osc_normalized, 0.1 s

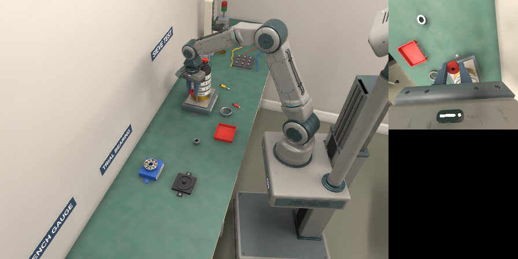R 507 -257 988, 0 0 -100, 84 -54 0, 26. Base. Camera 430 909 1927, 4 -70 -71, -100 -5 -1

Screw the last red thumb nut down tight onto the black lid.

[-0.012, -0.060, 0.118, 0.000, 0.000, 0.271, 0.70, 0.000, 0.000, 0.000]
